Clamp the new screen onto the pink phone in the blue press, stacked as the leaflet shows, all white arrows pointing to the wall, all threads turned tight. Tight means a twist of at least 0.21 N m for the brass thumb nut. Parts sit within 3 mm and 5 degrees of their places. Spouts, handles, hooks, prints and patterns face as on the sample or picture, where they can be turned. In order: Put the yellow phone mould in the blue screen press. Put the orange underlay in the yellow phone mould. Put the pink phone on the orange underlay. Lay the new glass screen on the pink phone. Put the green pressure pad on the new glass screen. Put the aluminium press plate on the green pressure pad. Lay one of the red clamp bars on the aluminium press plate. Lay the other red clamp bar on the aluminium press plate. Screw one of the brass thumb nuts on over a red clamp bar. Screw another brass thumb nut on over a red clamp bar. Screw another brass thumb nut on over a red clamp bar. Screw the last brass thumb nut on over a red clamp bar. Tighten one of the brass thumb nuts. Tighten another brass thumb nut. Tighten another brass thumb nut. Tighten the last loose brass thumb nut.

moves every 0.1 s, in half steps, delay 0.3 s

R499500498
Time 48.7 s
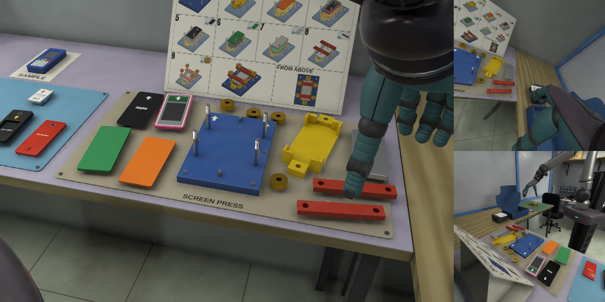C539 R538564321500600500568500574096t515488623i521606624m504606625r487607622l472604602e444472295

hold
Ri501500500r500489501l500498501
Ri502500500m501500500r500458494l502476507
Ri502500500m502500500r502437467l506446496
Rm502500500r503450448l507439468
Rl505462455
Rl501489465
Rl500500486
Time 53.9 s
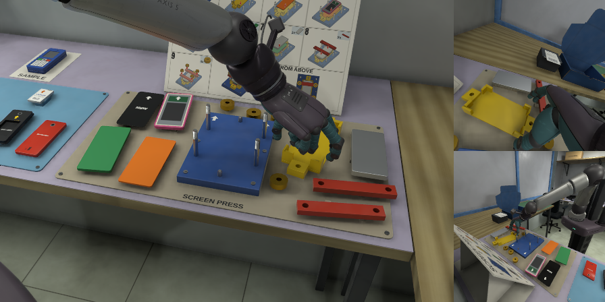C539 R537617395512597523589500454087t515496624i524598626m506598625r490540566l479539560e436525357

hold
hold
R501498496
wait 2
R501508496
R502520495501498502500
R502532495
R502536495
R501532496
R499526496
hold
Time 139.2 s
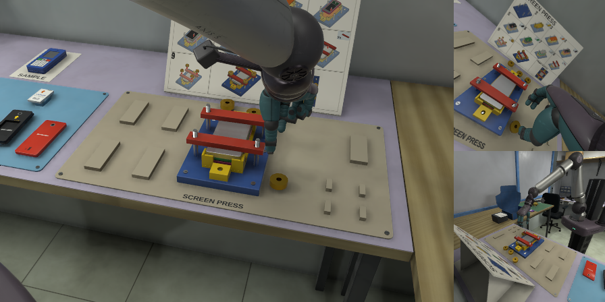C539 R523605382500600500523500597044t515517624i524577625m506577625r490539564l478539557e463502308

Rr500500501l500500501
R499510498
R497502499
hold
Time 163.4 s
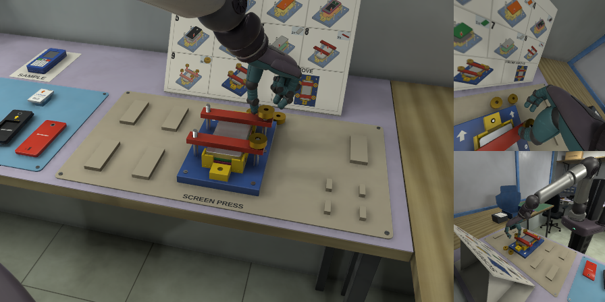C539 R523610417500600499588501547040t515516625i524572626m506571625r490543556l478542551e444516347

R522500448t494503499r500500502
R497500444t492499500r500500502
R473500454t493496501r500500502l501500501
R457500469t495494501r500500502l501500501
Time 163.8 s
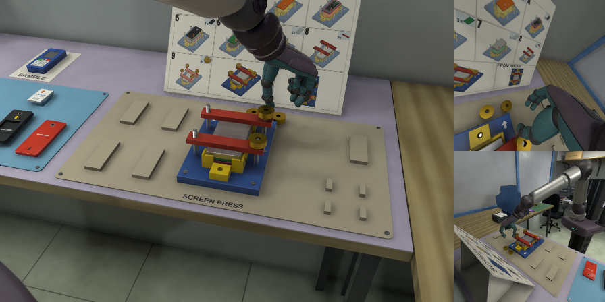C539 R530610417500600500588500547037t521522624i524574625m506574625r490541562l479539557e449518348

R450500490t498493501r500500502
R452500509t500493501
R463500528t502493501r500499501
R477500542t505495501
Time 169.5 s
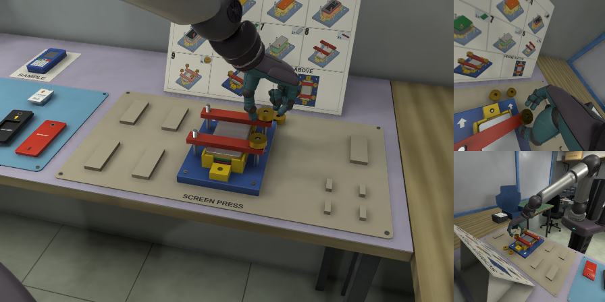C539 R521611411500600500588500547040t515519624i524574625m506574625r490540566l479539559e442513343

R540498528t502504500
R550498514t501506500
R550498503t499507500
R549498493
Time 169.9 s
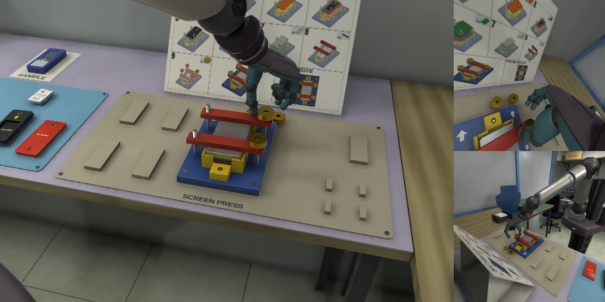C539 R523611417500600500588500548045t515515624i524574625m506574625r490540566l479539559e444517347

R539498471t497504500
R525498451t499499500
R501498438
R479498435t500497500
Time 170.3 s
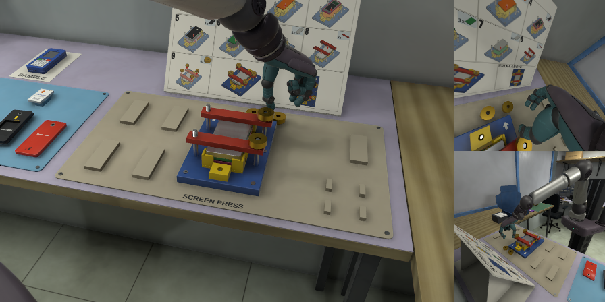C539 R530611419500600500588500547038t516521624i524574625m506574625r490540566l479539559e449519349

R456498450
R442498470
R439500496
R442500517
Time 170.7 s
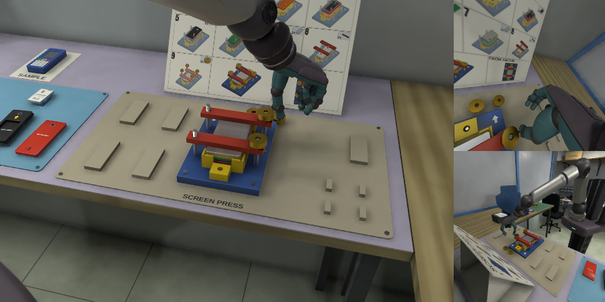C539 R532611411500600500588500547039t515520624i524574625m506574625r490540566l479539559e451516344

R461500521
R479498512
hold
hold
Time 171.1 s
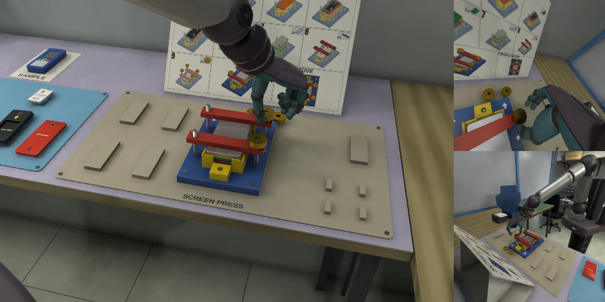C539 R523611409500600500588500548040t515519624i524574625m506574625r490540566l479539559e444513342

R499498498
hold
R499490498
R502474499
R505458507500484500500
R511448519500458500500
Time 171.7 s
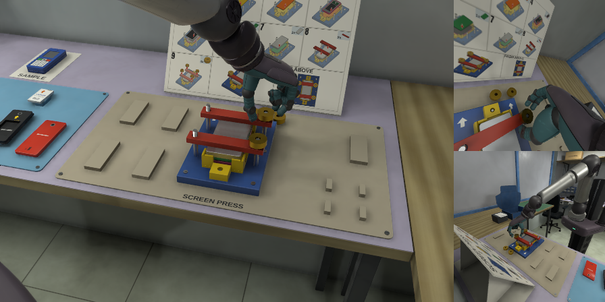C539 R520611411500600500588500547040t515519624i524574625m506574625r490540566l479539559e442513343

R515452531500430500500t500498500i500502500m500503500
R522462539500414500500
R522474543500406500500t500498500i500502500e635508445
R522484543502402499500e638526457
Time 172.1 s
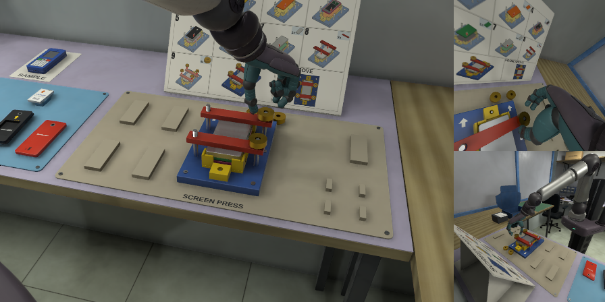C539 R521606412500600500584500554040t515519624i524574625m506574625r490540566l479539559e444511340

R522492543503402501500
R522500543503402501500
R524510544503402501500
R523524545503402501500
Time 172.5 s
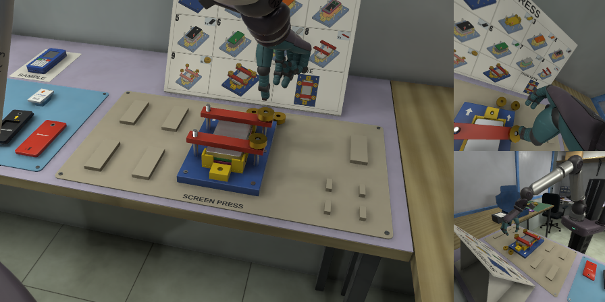C539 R524601419500600498549501587045t515517624i524577625m506577625r490540566l479539559e464511331

R520546538503416503500
R515570524503444501500
R508580510503470501500
R501572504
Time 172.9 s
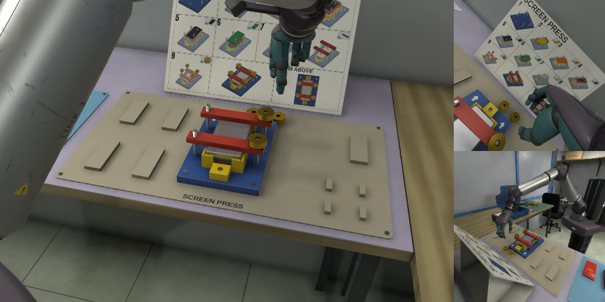C539 R528603426501600499496501600045t515517624i524577625m506577625r490540566l479539559e485522330

R500550500
hold
R499510498
hold
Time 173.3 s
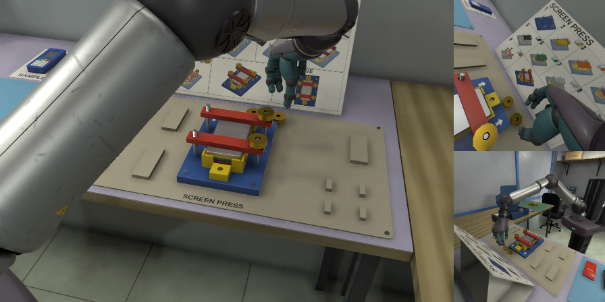C539 R530614430500600500471500596045t515517624i524577625m506577625r490540566l479539559e495535334

hold
hold
hold
hold
R499510498
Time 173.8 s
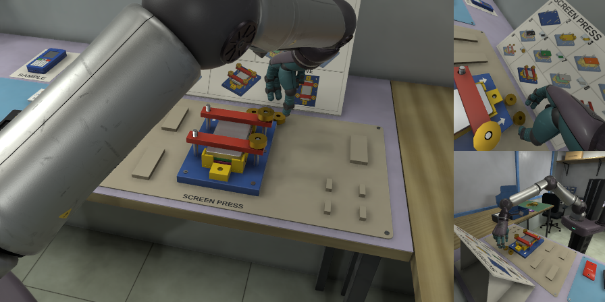C539 R530618430500600500470500596045t515517624i524577625m506577625r490540566l479539559e495537335

R499522498
R499536496
R499540498
R499536496
R499526498
R499514498
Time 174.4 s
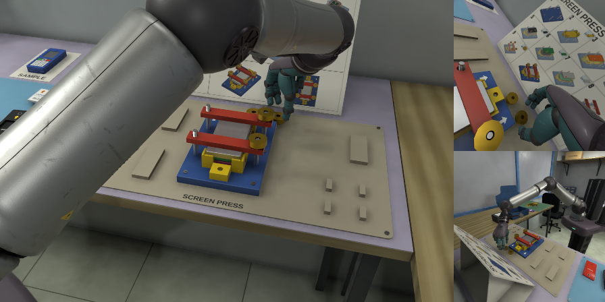C539 R530621430500600500470500596045t515517624i524577625m506577625r490540566l479539559e496538335

hold
hold
Rt500507500i500494500m500495500
Rt500513500i500488500m500489500
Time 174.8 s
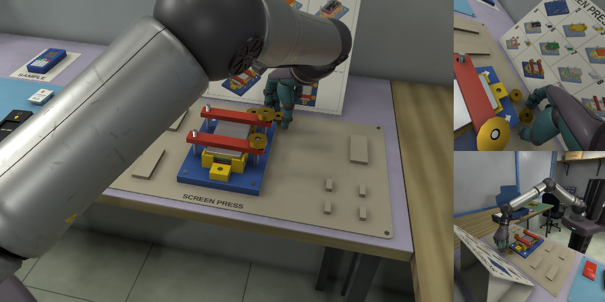C539 R530626430500600500470500596045t515517624i524577625m506577625r490540566l479539559e497540335

Rt500512500i500488500m500489500
Rt500507500m500492500
Rt501503499i499500500m500501500
Rt502509497i499498499m500500499r500500497l500500498
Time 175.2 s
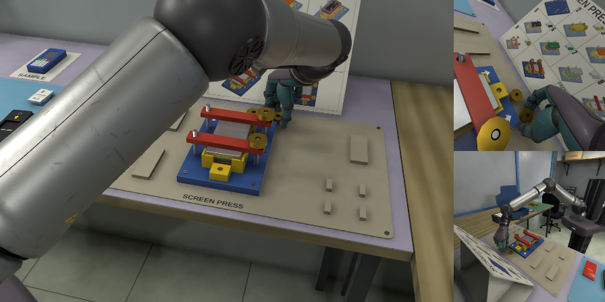C539 R530626430500600500470500596029t515525625i524569625m506570625r490540566l479539559e497540335

hold
R499494498t501506499i499495499m500497499r500500497l501500497
R499486498t501506499i499493498m500496499r500500497
R499472498t501507499i499492498m500495499r500500497l501501498
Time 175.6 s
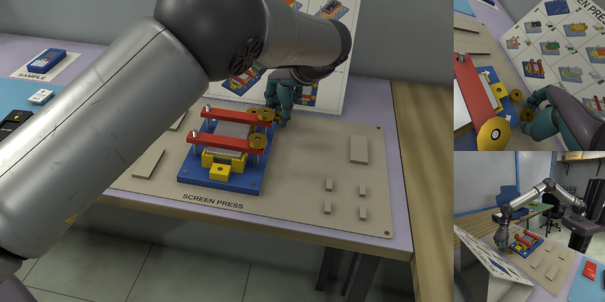C539 R530626430500600500470500596025t515528624i524569626m506568625r490540564l479539558e497540335

R499462498t501509498r500500497l500500498
R499460498t501510498m500497499r500500497l500500498
R499464498t501511497l500500498
R499476496t502513497i499493499m500496499r500501498l500501498
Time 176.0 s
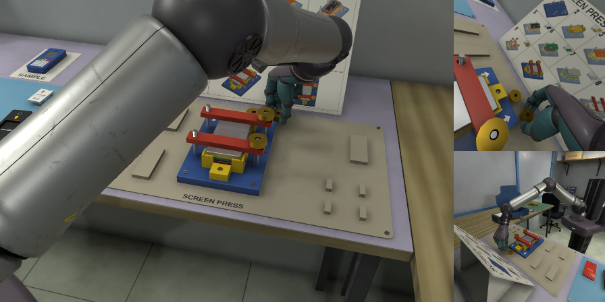C539 R530624430500600500470500596025t515527624i524567625m506566625r490540561l479540555e497539335

Rt502514496i499492498r500501498l500501498
Rm500495498
Rr499501499l500501499
Ri499491498l500501499
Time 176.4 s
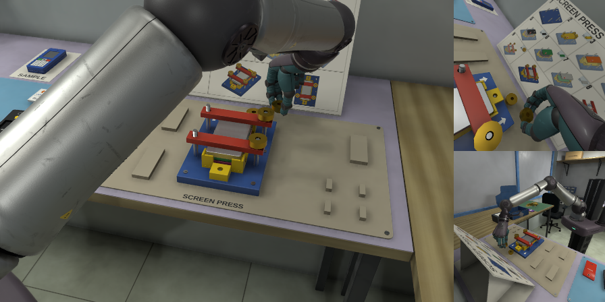C539 R529619430500600500470500596024t514528624i524568626m506566625r490540558l479540553e496537335

Rr499501499
hold
hold
R499480498r500502499
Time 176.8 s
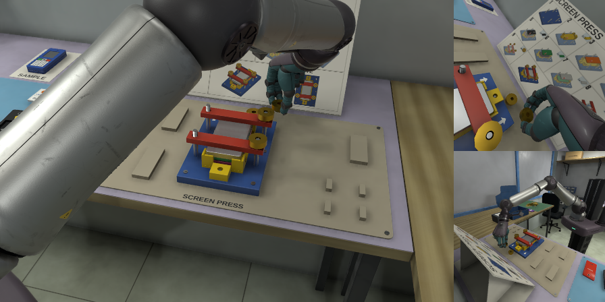C539 R529619430500600500470500596024t514528624i524567625m506566625r490541557l478542551e496537334

R499458496
R490426491500498500500
R477408478500494500500
R448418455500486500500
R420442431500480500500
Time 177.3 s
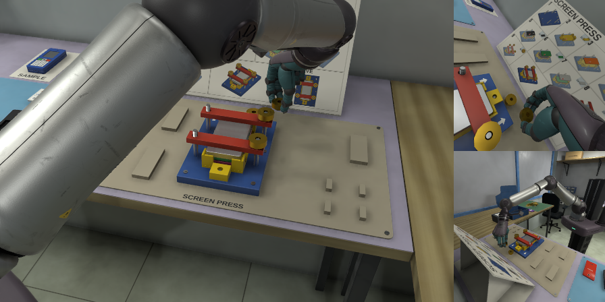C539 R530616430500600500470500596024t514528624i524567626m506566625r490543556l478542551e495536334

R401472414500476500500
R392488407501474502500
R389496404499472503500
R389498404499472503500
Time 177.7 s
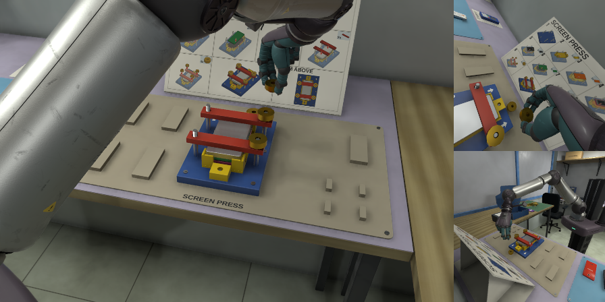C539 R523604424500600500465500594024t514528624i524567626m506566625r490543556l478542551e491526328

R390500408498474501500
R399504413500478500500
R417510430500484500500
R441514449
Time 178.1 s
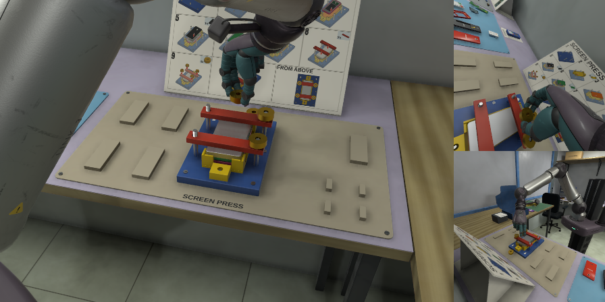C539 R505602409500600500451500587024t514528624i524567626m506566625r490543556l478542551e484515315

R466516470
R484514485499498503500t502509498i499493498m500498499
hold
Rm500497499
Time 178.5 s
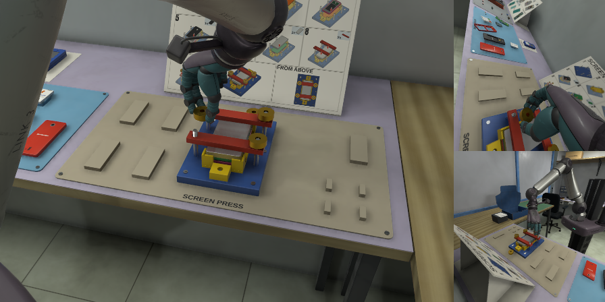C539 R491604397500600500443500582024t514528624i524567626m506566625r490543556l478542551e478508307

hold
hold
hold
hold
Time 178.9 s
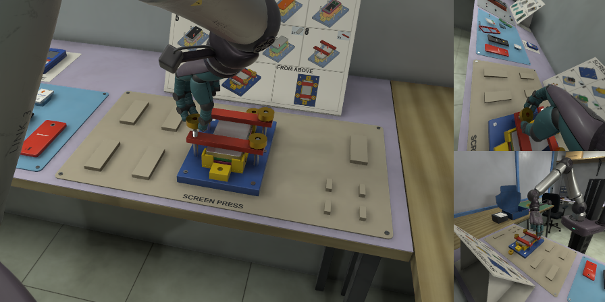C539 R489606396499600500442500581024t515528624i524567625m506567625r490543556l478542551e478508306

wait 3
R499500498
R497506499
R497510499
R497514499
R499514498
R499514496
R499514496
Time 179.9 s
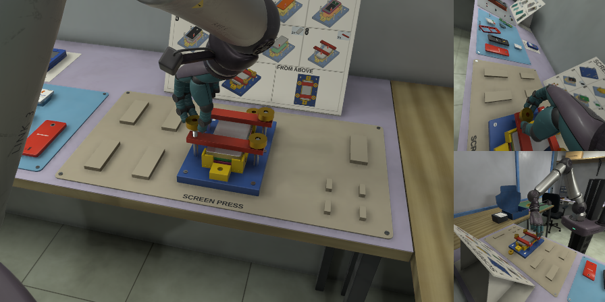C539 R489607396499600500442500581024t515528624i524567625m506566625r490543556l478542551e478509307

hold
R499506498t503511497i498492498
Rt503513497i498491498m500496499
Rt503514497m500495499
